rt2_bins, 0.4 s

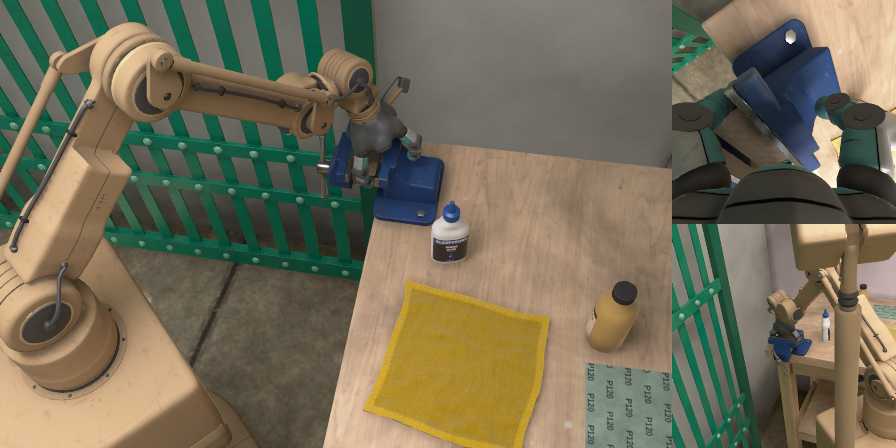R 679 22 984, 21 -23 -95, -30 -94 16, 93, tips 0 -61 119, 40 23 119, -55 32 119. Camera 160 -710 2125, 26 49 -83, 81 -58 -9

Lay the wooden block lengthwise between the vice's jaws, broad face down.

0 128 128 128 128 128 128 76 128 111 130 138 132 131 103 135 132
